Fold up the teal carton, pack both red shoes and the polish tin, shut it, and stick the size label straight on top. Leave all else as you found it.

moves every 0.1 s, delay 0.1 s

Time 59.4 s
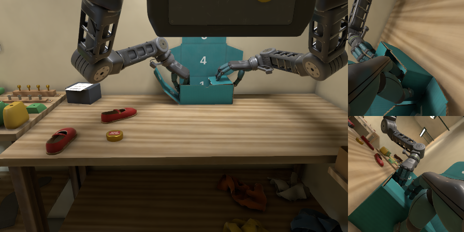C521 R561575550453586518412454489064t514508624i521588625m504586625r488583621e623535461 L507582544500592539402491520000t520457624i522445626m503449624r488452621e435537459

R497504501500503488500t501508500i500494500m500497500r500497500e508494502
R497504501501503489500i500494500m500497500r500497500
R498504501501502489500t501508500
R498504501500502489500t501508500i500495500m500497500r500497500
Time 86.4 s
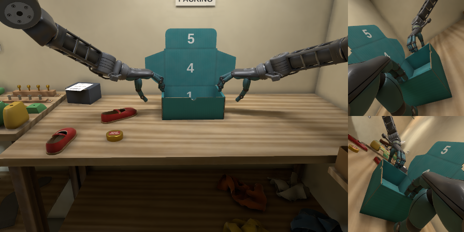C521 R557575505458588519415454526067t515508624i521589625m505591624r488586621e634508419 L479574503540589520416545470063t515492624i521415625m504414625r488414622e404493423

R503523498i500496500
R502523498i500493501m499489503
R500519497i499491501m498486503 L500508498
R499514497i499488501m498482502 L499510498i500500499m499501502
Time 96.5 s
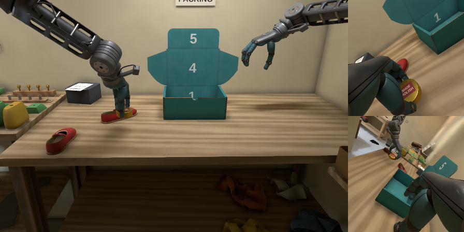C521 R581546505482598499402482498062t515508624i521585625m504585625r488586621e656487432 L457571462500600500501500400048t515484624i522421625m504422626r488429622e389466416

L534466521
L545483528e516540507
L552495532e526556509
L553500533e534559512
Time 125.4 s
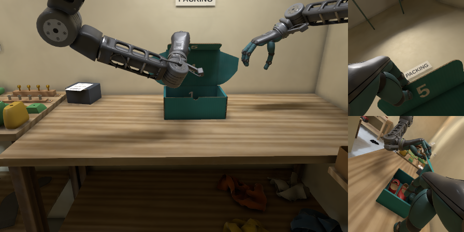C521 R581546505482598499402482498063t515508624i521585625m504585625r488586621e656487432 L511528509514519597499598481000t516461624i522449626m504449624r488449622e424506439

L500518499t500501500i500499500m500499500r500499500
Rr500502500 L500517501501500499500t500503500i500496501m500497500r500497500
L500516502500500500500t500504499i500495500m500495499r500496500
L500517502498500500500t500516500i500479499m500485500r499481499
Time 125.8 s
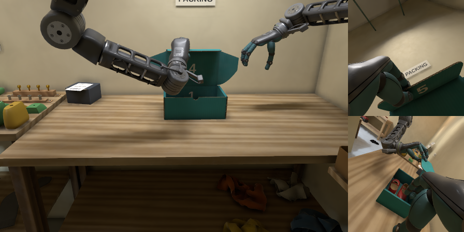C521 R581546505482598499402482498072t515503624i521590625m504590625r487591621e656487432 L511534508514516598500599484002t516464624i522447626m504446625r488446622e427508438

L500518503497500500500t499527500i499467497m500470500r500468498
L500518504496500500500t499530500i500459492m501465499r501463497
L500518505495500500500t500519500i497467492m501473498r502480499
L500517506494500500500t500509500i498486497m501481496r501489499
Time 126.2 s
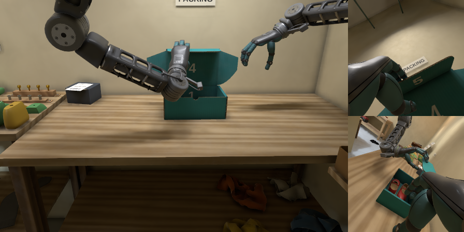C521 R581546505482598499402482498072t515503624i521590625m504590625r487591621e656487432 L511541509514520597500598480068t515492624i522408623m504410624r488410620e429510438

L500516507493500500500i500504503r500497500
R499500501502499500500 L500514505493500500500i501510505m500497499r500501501
R491503505510494499500 L500504493i501509504m499508503
R483505510519489499500 L499494479498500501500i501509503m499511504r500505501
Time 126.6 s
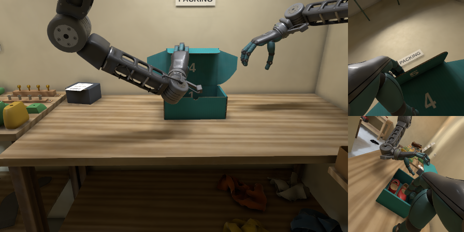C521 R580546505482598502402482496072t515503624i521590625m504590625r487591621e655487432 L511547511514528595500596472082t515497624i520403624m505398622r488402620e429510437

R477507513524487499500 L492489470501502506500i501508502m500509503r499506501
R477508515526486499500 L483488470503506513500i500507501m500505501
R476509515527486499500 L472493481506509520500i500506501m500503500
R477509516527486499500 L465498493508511525500
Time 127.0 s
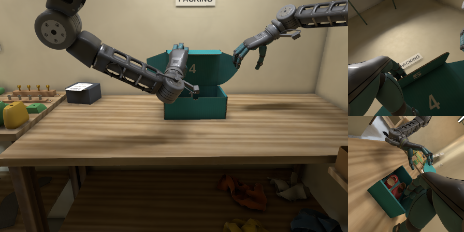C521 R571549512481593532404490472072t515503624i521590625m504590625r487591621e650493433 L507542500516528595486596474073t515497624i521410626m504409625r487408621e417503434

R479509515525486499500 L463502500508512528500
R482508514522488499500 L463503502508512528500i499503500
R489506509514493499500 L464504504508512528500
R496503503506497500500 L467504506508512527500
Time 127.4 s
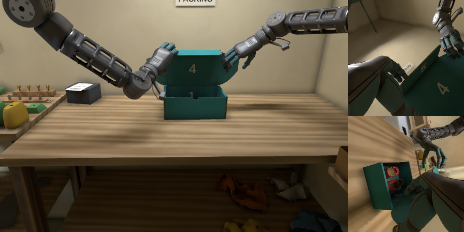C521 R563552520475578558411505454072t515503624i521590625m504590625r487591621e646497434 L492543500522523595447584492073t515497624i521410626m504409625r487409621e402488435

R500500501 L471504510508512527500
L475505513508512528500i500503500
L481504518508512528500i500500499
L486504523508512527500i500497499
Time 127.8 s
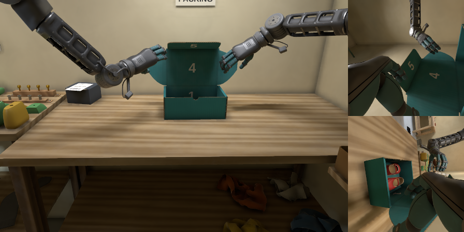C521 R562552520474576559412506453072t515503624i521590625m504590625r487591621e646497434 L481544504529522593418555513071t515497624i521413626m504409625r487409621e395475437

L492505529507512527500
L496506532507512527500
L497505532507511526500
L497505529506510522500
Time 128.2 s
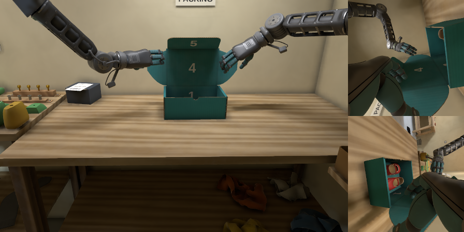C521 R563552520474576559412506453072t515503624i521590625m504590625r487591621e646497434 L478546517536524590407517532073t515497624i521410625m504409625r487409621e394470442

L498503518504506513500
L499501506501502505500
R500500499 L500501499
hold
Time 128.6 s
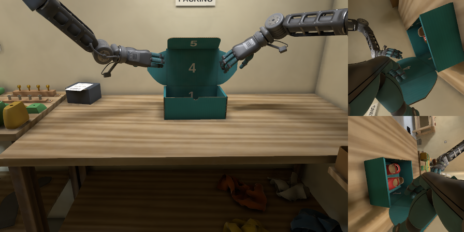C521 R563552520474576559412506453072t515503624i521590625m504590625r487591621e646497434 L477548523538526589408499539073t515497624i521410625m504409625r487409621e394468445

hold
hold
R495501508501502500500 L505500505502497500500
R490501515503503500500 L510500510503494500500
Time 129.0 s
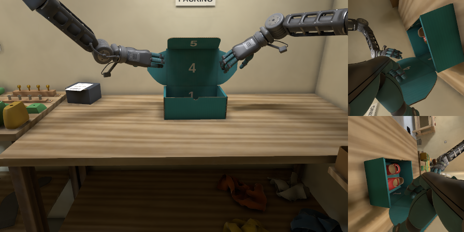C521 R562552520474576559412506453072t515503624i521590625m504590625r487591621e645498434 L477548523537526589408500539073t515497624i521410625m504410625r487409621e394469445

R489500514 L512500511
R491500507501502500500 L510500507501497500500
R492500501500505500500t499501500 L508500502501495500500
R492500496500509500500 L507500496500490499500
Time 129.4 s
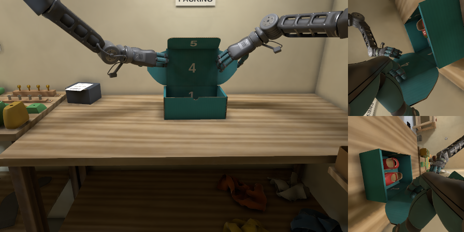C521 R559552526477575562410507457073t516501624i521590625m504590625r487591621e642500436 L482547527531523592405499533073t515497624i521410625m504410625r487409621e396473445

R493501492500515500500 L507500492500485499500
R493500490500519500500t499504501 L508499491500481499500m500499500e504522474
R492500488500521501500t499505501 L509499490500478499500t500496500e508526472
R491500489500522501500t499507501 L509499491500477499500t500495501
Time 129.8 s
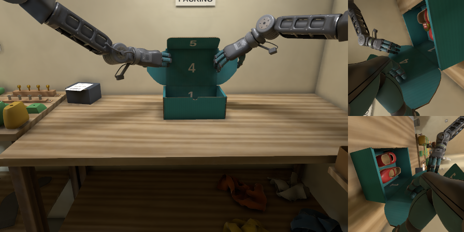C521 R557552523491575566403508479077t515498624i521590625m504590625r487591621e639504428 L483547525509523597400500510076t515501624i521410625m504409625r487409621e398482435

R490500489500523501500t500509501 L510499491500476499500t500494501
R489499491500523501500t500510501 L510499492500477500500t500493501
R493499494500516500500t500511501 L507500494500484500500t500492501
hold
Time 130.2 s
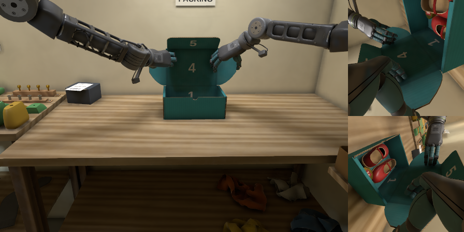C521 R554552519511575565401506510075t515500624i521590625m504590625r487591621e626513415 L485548521478524595403501477075t515500624i521410625m504409625r487409621e404492428

Rt500509501 Lt500494500
Lt500494500
Rt501508500
Rt501507500
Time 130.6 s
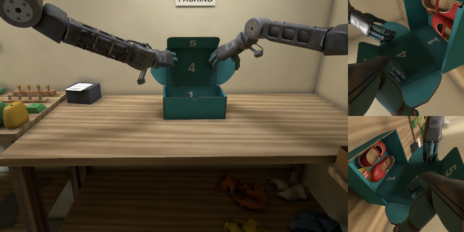C521 R554552519513575565401506513071t514503625i521590625m504590625r487591621e625513415 L485548521475523594403501474071t514496624i521410625m504409625r487409621e405493428

hold
Rt501505500 Lt501497500
R497500499499500500500t501502500i500491500m500492500r500491500 L501500499500500500500t501498500i500506500m500505500r500505500
R494499498495500500500t501500500i500488500m500488500r500488500 L503499497498501500500t501499500
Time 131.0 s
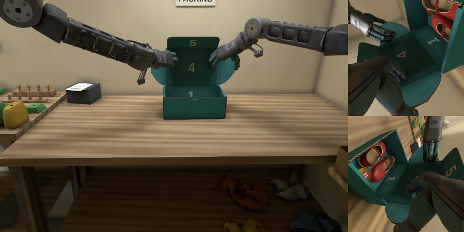C521 R554552519514575565401506513070t515505624i521590625m504590625r487591621e625513415 L485548521475523594403501474071t514495624i521410625m504409625r487409621e405493428

R491499497492500501500i500488500m500488500r500488500 L505498494497502500500t501500500i500506500m500505500r500505500
R490499496492500501500t500501500i500488500m500488500r500488500 L507498493499503500500i500506500m500505500r500505500
R490499493493500500500i500488500m500488500r500488500 L509499492500503500500i500505500m500505500r500505500
R489499492494500500500i500488500m500488500r500488500 L513500490500503500500i500505500m500505500r500505500
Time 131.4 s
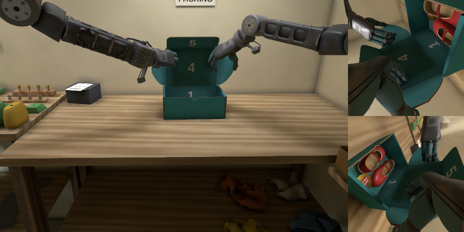C521 R551552517513581557401507513057t515501624i521573625m504574625r487575622e623514418 L487547518478525594403500478065t516497624i521419625m504416625r487416621e404492428

R488499493494500501500t500504501i499500500m500501500r500495500 L515500490500503500500i500505500m500505500r500505500
R490500494494500501500t500511500i500501499m500503499 L512500492500503500500i500505500m500505500r500505500
R493499496495499502500t500519500i500498498m500502499 L508500496500503500500i500504500m500505500r500505500
R495498498497496505500t501525499i500491498m500496499 L505500498500502500500i500504500m500505500r500505500
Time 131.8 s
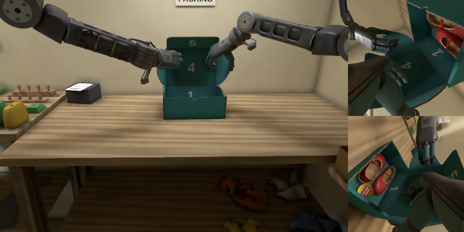C521 R546552514512586550401507512049t515505624i521569625m504571625r487567622e620515420 L493547515483526595402500482059t516497624i521425625m504422625r487422621e405493428

R498497498498494508500e509496502 L504500499i500504500m500505500r500505500
R499497498498493510500t501519497i499488498m501490499r500492500 L505500499500501500500i500504500m500505500r500505500
R497497498499492510500t500516496i500489498m501489499r500489500 L504500498i500504500m500505500r500505500
R497496501499492510500t500514496i500490498m500489499r500489500 L504500499500501501500i500504500m500505500r500505500
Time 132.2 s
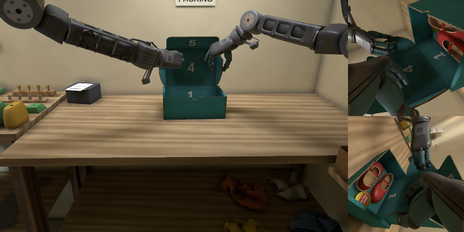C521 R544551513497588548400495503016t516528623i520556623m504563624r487563622e625513421 L495547514485526595401500484053t515497624i521430625m504429625r487429622e406494428

R498497501499492510500t500511497i500492499m500492499r500491500 L504500499500501502500i500504500m500505500r500505500
R499497502499492510500t500508498i499493499m500493499r500493500 L503501501499502503500i500504500m500505500r500505500
R500497502499493510500t500508498i499493499r500494500 L503501502499502503500i500504500m500505500r500505500
R500497503499493510500t500506498m500496500r500495500 L502501502500502504500i500504500m500505500r500505500
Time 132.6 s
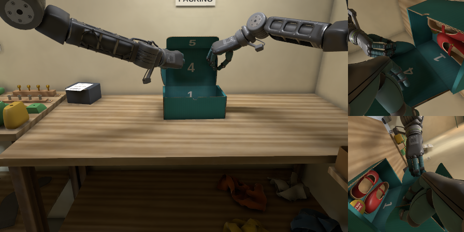C521 R543550513479586546402481491001t516534622i520549623m504552623r487552622e630511424 L496548514486526596401496486047t515497624i521435625m504435625r487435622e406494429

R501497502498492509500t500503500i500495500m500498501r500496500 L502501501500502504500i500504500m500505500r500505500
R501497501498492509500t499500500i501497500 L502501501499502504500i501504500m500505500r500505500
R501497500498493510500t499499500i501499500m500501501 L501501500499502503500i501504500m500505500r500505500
R502498500498493510500t499498500m500501501 L501501499499501503500i500504500m500505500r500505500
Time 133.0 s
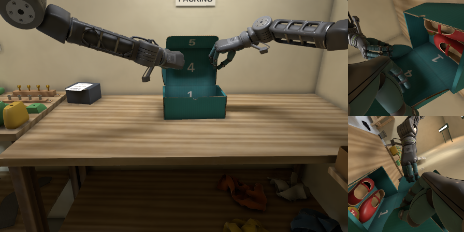C521 R543548514463583541407468481002t516531623i521548624m504549624r487547622e631510427 L497548514487526596401491489041t515497624i521440625m504441625r487441622e406493430

R502498500498492510500t499498500i500501500 L501501499500501504500i500504500m500505500r500505500
R502498502498492510500t499498501i500501501m500501501 L501500500500502504500i500505500m500505500r500505500
R502499501498493510500 L500500500499502504500i500505500m500504500r500504500
R503499501498493510500i500503501m500504501r500502500 L499501500499502504500i500505500m500503500
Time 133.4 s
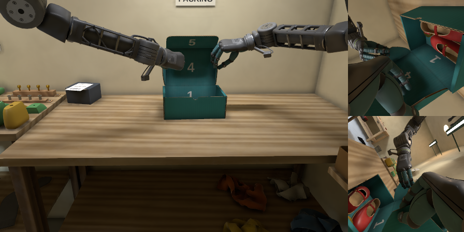C521 R543547514446578534416454473008t516527624i521550625m504550625r487547622e629511429 L497548514488526596401485492035t516496624i521445625m504447625r487447622e405493431

R503499501498494508500t499506500i500512501m500509500r499515500 L499501500500502503500t499491500i500501499m500500499r500504500
R501499501499496505500m500510500 L499500500500501502500t500485500i499502498m500501499
R500500501t499507500i500511501m500508500r501511500 Lt500478499i499505497m500503498
Rt500506500i500504500r501504500 Lt501476497i499509496m500505498
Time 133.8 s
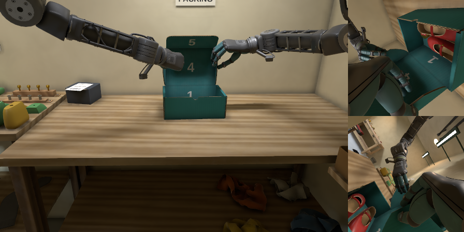C521 R544547514437572528423445467015t515530625i521560626m504560625r486560622e627512431 L497549514489526596402481493024t515488624i521449624m504449624r487452622e405492432

R500500500i500501499
Lt502482496i499510498m500508499r500501500
Rt499503499 Li500508499
Lt501487497i500510497
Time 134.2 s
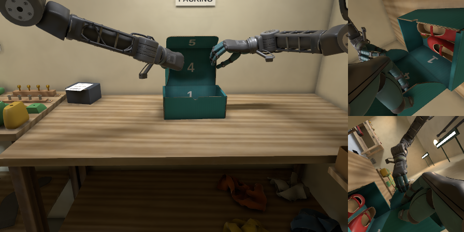C521 R544547514437572528423445468014t515533625i521562625m504562625r488562622e627512431 L497548514489526596402481493000t515471623i519456623m504457623r487452622e405492432

Rt499502499 Lt501485496i499510495
Lt501483495m501500499
R500501501500499500500t499501499 L501502499500499500500
R500502503501497501500 L502504495501497500500
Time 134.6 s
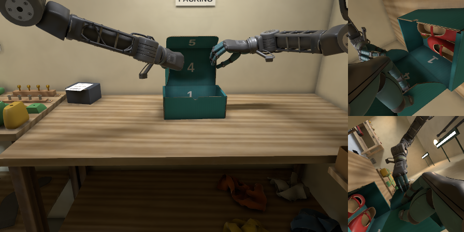C521 R544547514437572528423445468014t515533624i521562625m504562625r488562622e627512431 L497548514488526596402481493000t516471623i521457623m505458623r487453622e405492431

R500505499504496502500t499500499 L502508491502497499500i498510495m500501500
R501509491507497503500 L501512487504498499500
R501515483510498505500t499500500 L501517483505499499500
R502519480512497506500 L501522481506500499500e507509491
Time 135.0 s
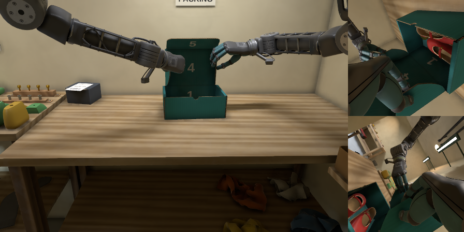C521 R544549512433568530426445460015t515532624i521562625m504562625r488562622e626513428 L497552510485521597402483489000t515471623i520456623m505458623r487453622e407496427

R502521481513497506500 L501525482507501499500
R502523484513497506500t501500500i500499500 L501527485507501498500
R502525486513496506500i500498500 L501529487507501498500t503484496i499512494
R502527488513495506500 L501529490507502499500
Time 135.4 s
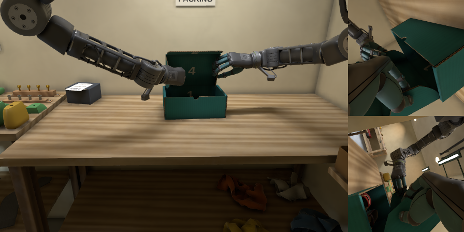C521 R544558504426555539433448447017t515531624i521563625m504562625r488562622e622515422 L497561503486512598402487488000t515470623i520456623m505458623r487453622e411500425

R502520493510497504500t500502500 L501522494506502499500
R501509497505499502500
R500502500 L500503500500500500500
Rt500503500 Lm499500500
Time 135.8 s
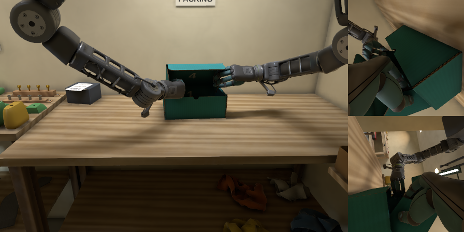C521 R545565502422546542438452439017t515530625i521562626m504562625r488562622e619516421 L498568501488505599401489489000t515470623i520456623m505458623r487453622e414503425

hold
Rt500497499i500505499m500506500r500506500 L501501500
R500500498t500483499i499517499m500518500r500516500
R500500496t500473498i499526499r500522500
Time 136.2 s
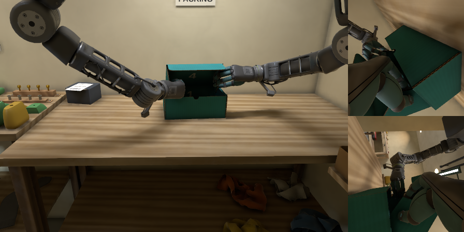C521 R545565502422547542438452439021t515529624i521565625m504566625r487566622e619516421 L498568501488505599401488489000t515470623i520456623m504458623r487453622e414503425

R501500494t500473498i500518500m500516500 Li499513493m501500500
R501499491t500481498i500507500r500509499
R503498483t500490498
R507496476t500503501
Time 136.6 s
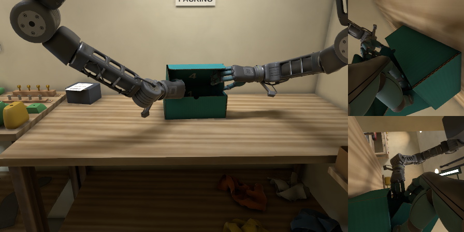C521 R545564498422547542438452439071t515499622i521586625m504585625r487585622e621515417 L497568501488505599401488489000t516470623i521457623m505457623r487453622e414503425

R521490477497501498500t500510503i500496501m500499500
R535483487493502496500t500514503i500494501m500497500
R542475505489503493500t500511501i500494500e534480495
R538469522485505492500t500509500e533481510
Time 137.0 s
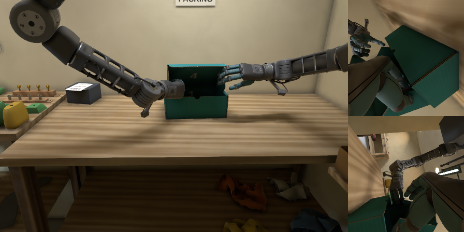C521 R555560491425553540434450443058t515509625i521581626m504583625r487586621e631509410 L497568501488505599401488489000t515470623i521457623m505457623r487453622e414502425

R519465538483506490500t500497499i500505499m500503500
R498465546482506490500
R483468550482507489500t500495500
R476476547481507489500i500502500
